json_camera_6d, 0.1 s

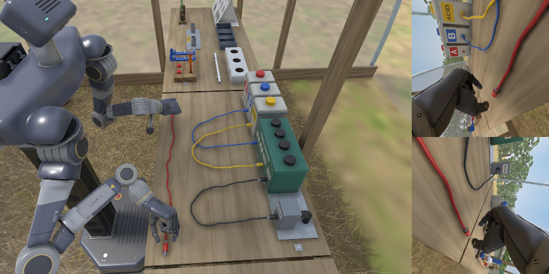R -127 322 798, 5 100 -1, 100 -5 4, 21, tips 15 22 124, 15 72 125, 6 43 74, -10 40 66, -22 39 60. L -164 -125 1223, -6 -5 100, -100 6 -6, 21, tips 15 -22 125, 15 -72 125, 7 -44 74, -10 -40 66, -21 -39 59. Base. Camera 845, 0 -69 -72
{"right": {"position": [-0.127, 0.322, 0.798], "rotation": [-0.039, 0.012, 0.999, 0.998, -0.048, 0.039], "gripper": 0.021, "thumb": [0.015, 0.022, 0.124], "index": [0.015, 0.072, 0.125], "middle": [0.006, 0.043, 0.074], "ring": [-0.010, 0.040, 0.066], "little": [-0.022, 0.039, 0.060]}, "left": {"position": [-0.164, -0.125, 1.223], "rotation": [0.059, 0.997, 0.058, -0.996, 0.062, -0.058], "gripper": 0.021, "thumb": [0.015, -0.022, 0.125], "index": [0.015, -0.072, 0.125], "middle": [0.007, -0.044, 0.074], "ring": [-0.010, -0.040, 0.066], "little": [-0.021, -0.039, 0.059]}, "base": [0.000, 0.000, 0.000]}

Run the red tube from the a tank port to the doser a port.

{"right": {"position": [-0.130, 0.338, 0.808], "rotation": [-0.040, 0.008, 0.999, 0.999, -0.036, 0.040], "gripper": 0.014, "thumb": [0.015, 0.027, 0.124], "index": [0.015, 0.067, 0.125], "middle": [0.006, 0.043, 0.074], "ring": [-0.010, 0.040, 0.066], "little": [-0.021, 0.039, 0.060]}, "left": {"position": [-0.167, -0.110, 1.236], "rotation": [0.053, 0.997, 0.058, -0.997, 0.056, -0.051], "gripper": 0.014, "thumb": [0.015, -0.027, 0.125], "index": [0.015, -0.068, 0.125], "middle": [0.007, -0.044, 0.073], "ring": [-0.010, -0.040, 0.066], "little": [-0.022, -0.040, 0.058]}, "base": [0.000, 0.000, 0.000]}
